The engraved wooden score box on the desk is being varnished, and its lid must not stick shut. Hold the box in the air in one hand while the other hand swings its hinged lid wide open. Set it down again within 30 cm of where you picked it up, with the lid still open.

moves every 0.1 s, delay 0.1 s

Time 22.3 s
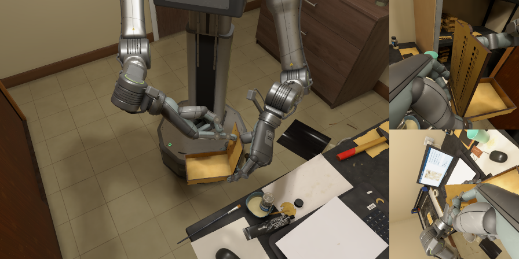C551 R521649380593500537526572436000t539592613i534627647m506548576r488544570l474544565e451660458 L526690365430571490486500599061t520498649i519397649m506442629r488450567l474451561e597696461

R515501504
R509501503
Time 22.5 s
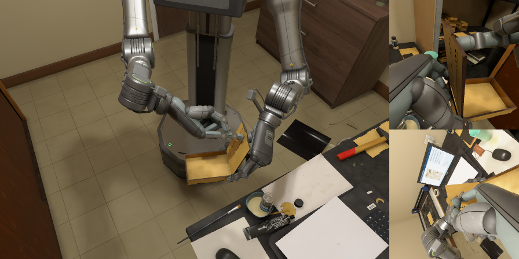C551 R525649380593500537526572436000t539592613i534627647m506548576r488544570l474544565e454660458 L526690365430571490486500599061t520498649i519397649m506442629r488450567l474451561e596696461

hold
hold
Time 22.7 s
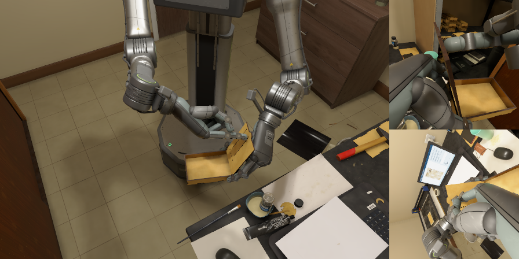C551 R527649380593500537526572436000t539592613i534627647m506548576r488544570l474544565e456660459 L526690365430571490486500599061t520498649i519397649m506441629r488450567l474451561e596696461

hold
R492498499 L507498505499499500500
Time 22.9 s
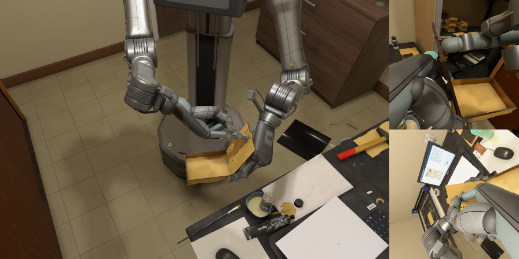C551 R527650380593500537525572436000t539592613i534627647m506548576r488544570l474544565e456660459 L526690365430571490486500599061t520498649i519397649m506441629r488450567l474451561e596696461

R484497496 L516499509499498500500
R472496492 L529500515499497500500
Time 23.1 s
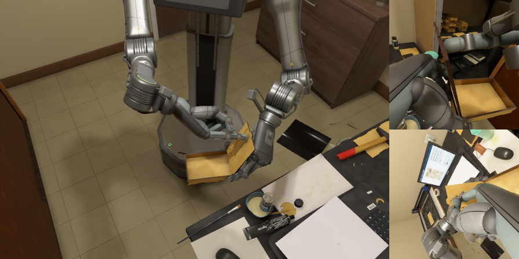C551 R526649380593500537526572436000t539592613i534627647m506548576r488544570l474544565e456660459 L527690365430571490485500599061t520498649i519397649m506442629r488450567l474451561e597696461

R465496489 L538501518500497501500
R461495487 L546502522500496501500
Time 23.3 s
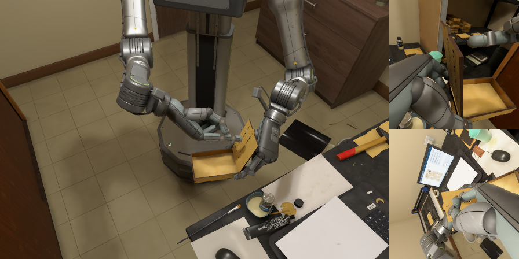C551 R522649378593500537525572436000t539592613i534627647m506548576r488544570l474544565e453659457 L532690367430571488483500599061t520498649i519397649m506442629r488450567l474451561e602696464

R460494486 L553504524500495501500
R463495487 L557506525500495500500
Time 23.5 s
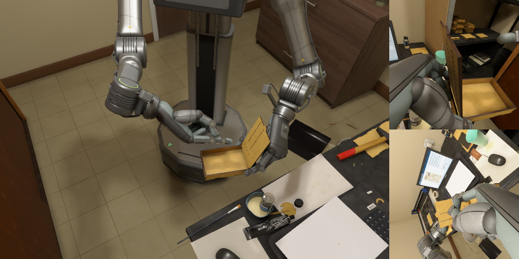C551 R515648375593500537526572436000t539592613i534627647m506548576r488544570l474544565e448657456 L540691371430570486481500598061t520498649i519397649m506442629r488450567l474451561e611695468

R467495490 L558507524500495500500
R473496492 L558509523500495500500
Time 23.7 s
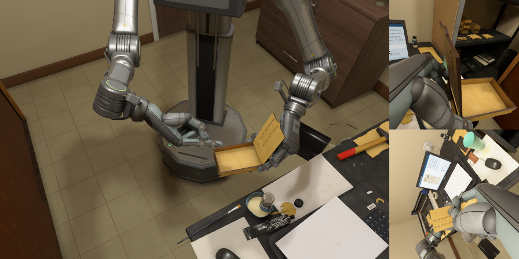C551 R509648373593500537526572436000t539592613i534627647m506548576r488544570l474544565e443654454 L551692375431570484478500597061t520498649i519397649m506442629r488450567l474451561e622692474

R479497494 L558512521500495500500
R487497497 L558515520500495500500
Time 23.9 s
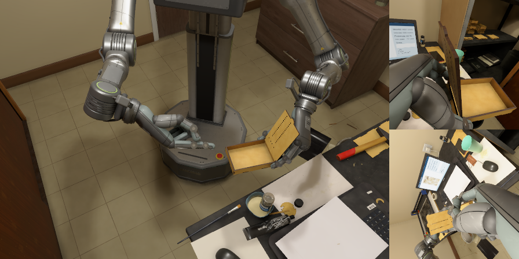C551 R504647371593500537526572436000t539592613i534627647m506548576r488544570l474544565e440651453 L561694379431570482475500597061t520498649i519397649m506442629r488450567l474451561e633687481

L558517519500494501500
R498499502 L557519518500494501500
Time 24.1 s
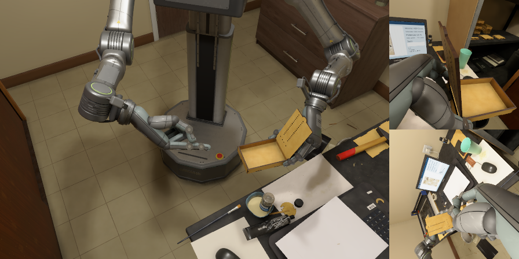C551 R502647370593500537526572436000t539592613i534627647m506548576r488544570l474544565e438649452 L571697382432570480472500596061t520498649i519397649m506441629r488450567l474451561e643682488

L557521517499494500500
L556524516499495500500
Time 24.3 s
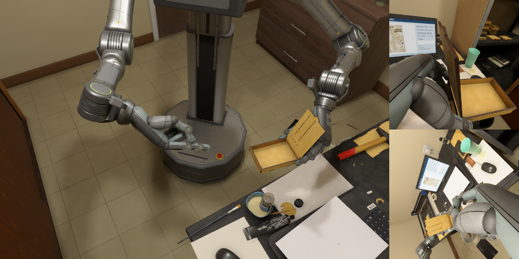C551 R502647370593500537526572436000t539592613i534627647m506548576r488544570l474544565e438649452 L581700384432570477468500595061t520498649i519397649m506441629r488450567l474451561e651675495

L554527515499495500500
L553530513500494500500
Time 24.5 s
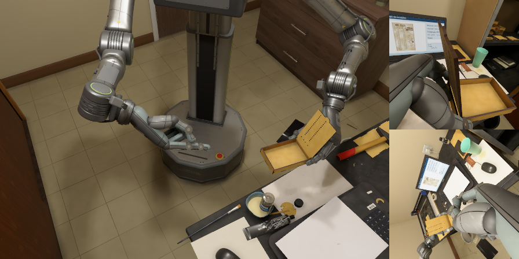C551 R502647370593500537525572436000t539592613i534627647m506548576r488544570l474544565e438649452 L591705387433570475466501594061t520498649i519397649m506442629r488450567l474451561e657670501

L551533512500494500500
L549537511500494500500
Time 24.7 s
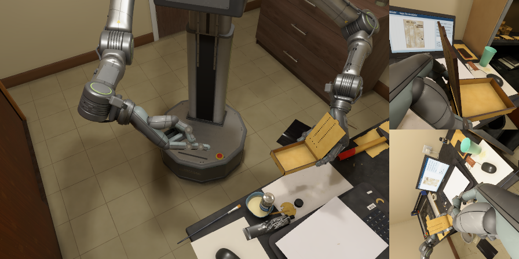C551 R502647370593500537525572436000t539592613i534627647m506548576r488544570l474544565e438649452 L601710389433569473462500593061t520498649i519397649m506441629r488450567l474451561e660666506

L547540510500494500500
L543544509500494500500
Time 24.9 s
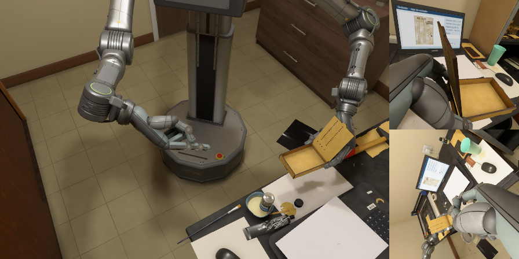C551 R502647370593500537525572436000t539592613i534627647m506548576r488544570l474544565e438649452 L607715390434569471460500592061t520498649i519397649m506441629r488450567l474451561e662665510

L539547508500494500500
L533551507499494500500
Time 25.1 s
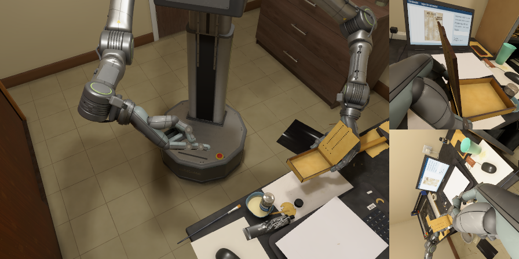C551 R502647370593500537525572436000t539592613i534627647m506548576r488544570l474544565e438649452 L615722391435569469457500590061t520498649i519397649m506441629r488450567l474451561e661667513

L528553505499495499500
L520551503500496499500
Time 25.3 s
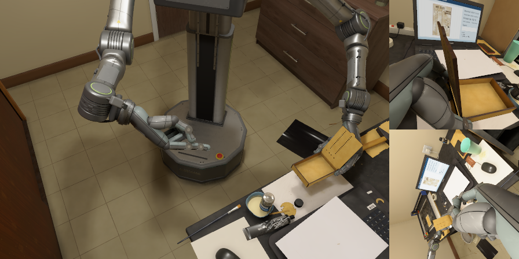C551 R502647370593500537525572436000t539592613i534627647m506548576r488544570l474544565e438649452 L623734392436569466454500589061t520498649i519397649m506442629r488450567l474451561e658671515

L514546502
L507536502
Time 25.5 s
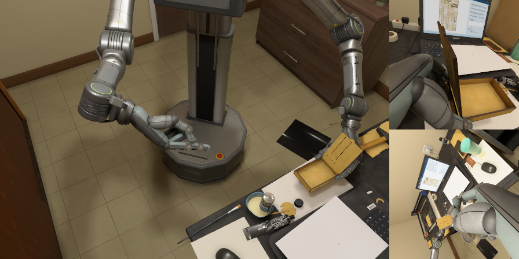C551 R502647370593500537525572436000t539592613i534627647m506548576r488544570l474544565e438649452 L626743393437569465452500588061t520498649i519397649m506442629r488450567l474451561e654676515

L504526502
L501516502
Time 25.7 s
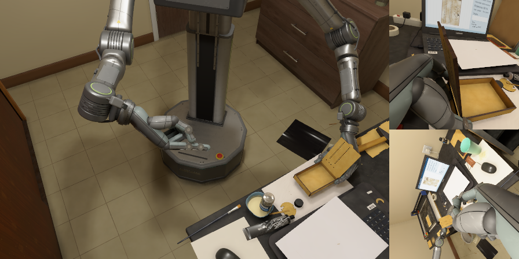C551 R502647370593500537525572436000t539592613i534627647m506548576r488544570l474544565e438649452 L628749393437569465451500587061t520498649i519397649m506441629r488450567l474451561e651680514

L501509501
L500504501
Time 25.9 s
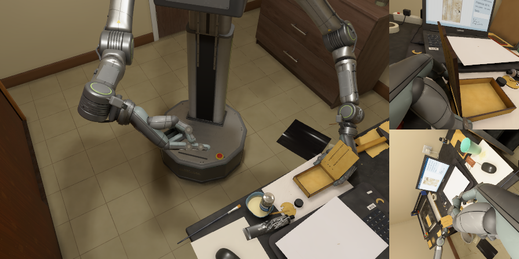C551 R502647370593500537525572436000t539592613i534627647m506548576r488544570l474544565e438649452 L628752393437569465451500587061t520498649i519397649m506442629r488450567l474451561e649682514

hold
hold
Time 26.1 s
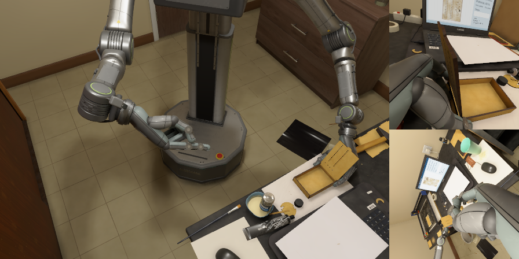C551 R502647370593500537525572436000t539592613i534627647m506548576r488544570l474544565e438649452 L628753393437569465451501587061t520498649i519397649m506442629r488450567l474451561e648683513

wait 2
L499499501
hold
R500499501
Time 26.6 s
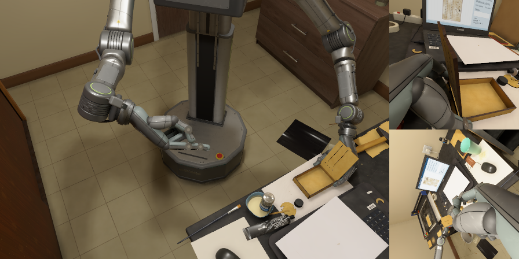C551 R502647370593500537525572436000t539592613i534627647m506548576r488544570l474544565e438649452 L628753393437570465451501587061t520498649i519397649m506442629r488450567l474451561e648683513

hold
hold
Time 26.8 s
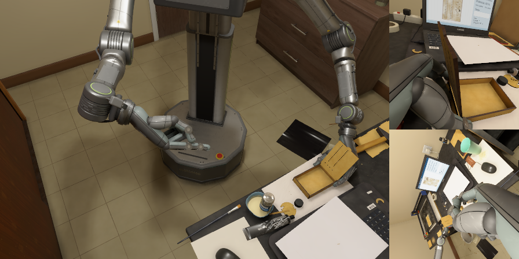C551 R502647370593500537525572436000t539592613i534627647m506548576r488544570l474544565e438649452 L628753393438570465451501587061t520498649i519397649m506442629r488450567l474451561e648683513

hold
Lt499464498i502534495m500499502
Lt499488501i500512500m500499501
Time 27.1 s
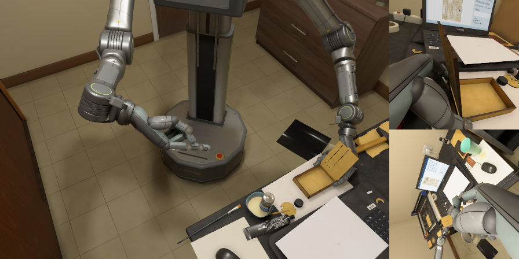C551 R502647370593500537526572436000t539592613i534627647m506548576r488544570l474544565e438649452 L628753393438570465451501587061t520498649i519397649m506442629r488450567l474451561e648683513

Lt500501500i500499500m500499500
Lm500499500
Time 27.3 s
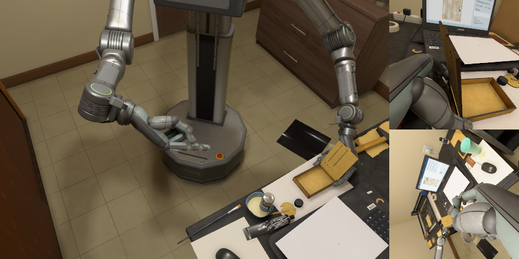C551 R502647370593500537525572436000t539592613i534627647m506548576r488544570l474544565e438649452 L628753393437570465451501587062t520499649i520397650m506442629r488450567l474451561e648683513

Li500499500
Lt499500500
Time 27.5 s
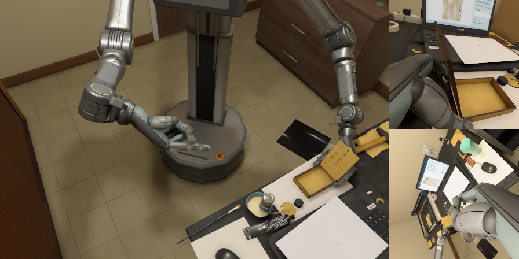C551 R502647370593500537525572436000t539592613i534627647m506548576r488544570l474544565e438649452 L628753393437570465451501587065t521500648i520395649m506441629r488450567l474451561e648683513

Lt499503500i499495500m500507486r500501502l500501502
Lt498507500i498489500m501509472r500501505l501503503
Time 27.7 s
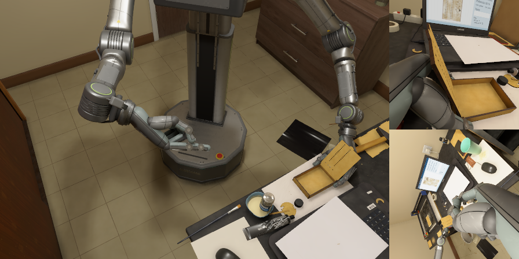C551 R502647370593500537525572436000t539592613i534627647m506548576r488544570l474544565e438649452 L628753393437570465451501587065t520501648i520395650m506441629r488450567l474451561e648683513

Lt498510499i498486499m501507472r500501504l501502506
Lt499509499i499489499m501501480r500501507
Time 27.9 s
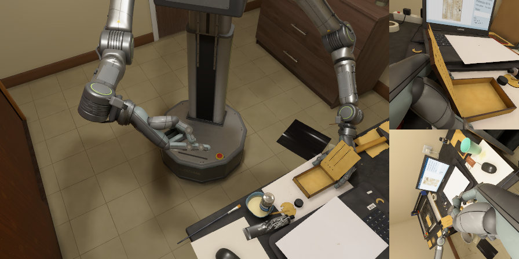C551 R502647370593500537525572436000t539592613i534627647m506548576r488544570l474544565e438649452 L628754393437570465451500587071t519506648i519386650m506449608r488451570l474453564e648683513

Lm501501491
Lt500501500m500499492r500500505l500500502
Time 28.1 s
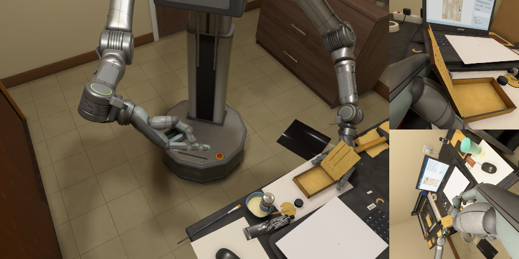C551 R502647370593500537525572436000t539592613i534627647m506548576r488544570l474544565e438649452 L628753393437570465451500587080t518512647i518379649m507449596r488452574l474454567e648683513

Lt500499500l500500502
Lt500498501m500499495r500500502
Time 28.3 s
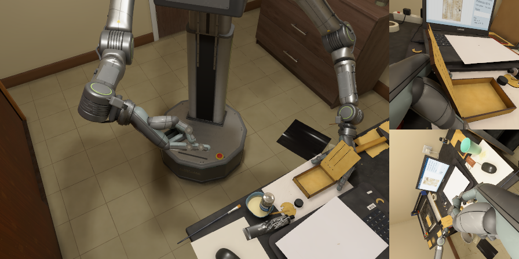C551 R502647370593500537525572436000t539592613i534627647m506548576r488544570l474544565e438649452 L628753393437570465451500587081t518512647i518378649m507449592r488452577l474454568e648683513

Ll501500502
L500498502r500500501l501500502
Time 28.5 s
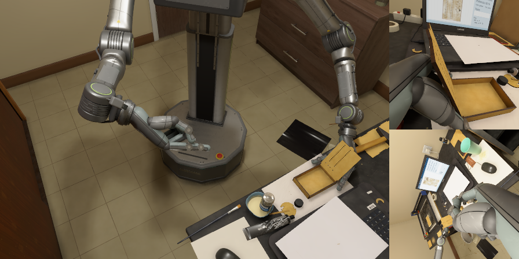C551 R502647370593500537525572436000t539592613i534627647m506548576r488544570l474544565e438649452 L628753393437570465451500587080t518511647i518378649m507448589r488452578l474454569e648683513

L501498502
L504495504
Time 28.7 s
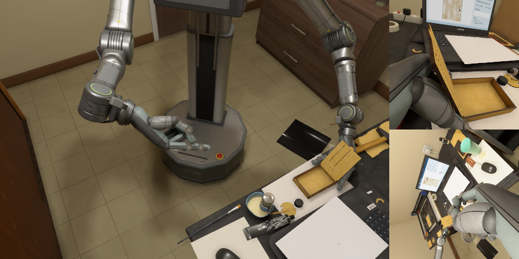C551 R502647370593500537525572436000t539592613i534627647m506548576r488544570l474544565e438649452 L628753393437570465451500587079t518510648i518378649m507449589r488452578l475454570e648683513

L508490505
L514483509
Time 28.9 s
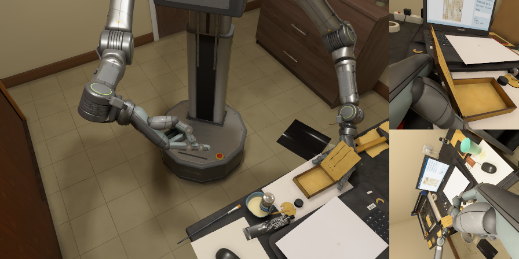C551 R502647370593500537525572436000t539592613i534627647m506548576r488544570l474544565e438649452 L629753393437570465451500587079t518510648i518378649m507449589r488452579l475454571e648683513

L520477512
L527472516
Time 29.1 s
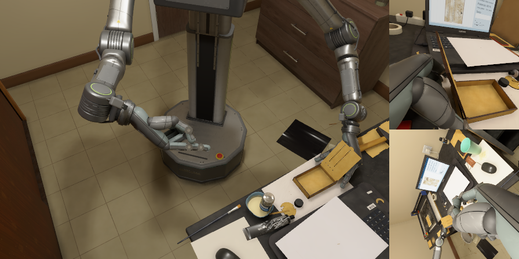C551 R502647370593500537526572436000t539592613i534627647m506548576r488544570l474544565e438649452 L632750395437570465451501587079t518510648i518378649m507449589r488452579l475454571e650680514

L531468518
L534465519
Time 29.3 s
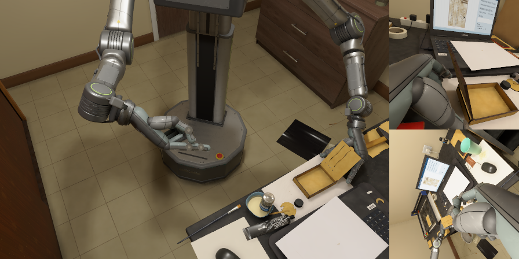C551 R502647370593500537526572436000t539592613i534627647m506548576r488544570l474544565e438649452 L637746397438570465451500587079t518510648i518378649m507449589r488452579l475454571e655675516

L534465519
R499499502 L531470517
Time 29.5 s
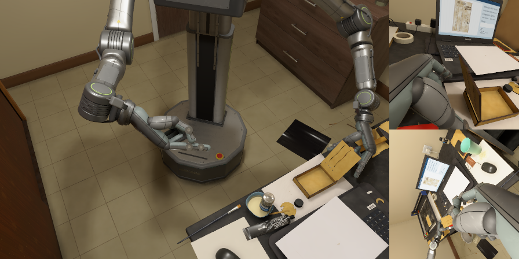C551 R502647370593500537526572436000t539592613i534627647m506548576r488544570l474544565e438649452 L643740401438570465451501587079t518510648i518378649m507449589r488452579l475454571e660668519

L525476514
L515484509
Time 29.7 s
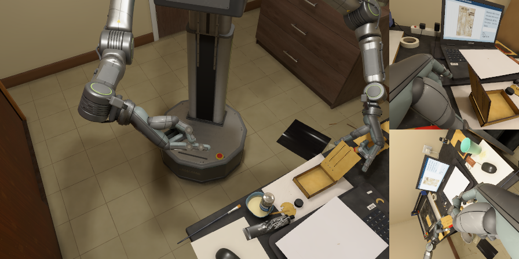C551 R502647370593500537526572436000t539592613i534627647m506548576r488544570l474544565e438649452 L649735403438570465451500587079t518510648i518378649m507449589r488452579l475454571e665660521

hold
hold
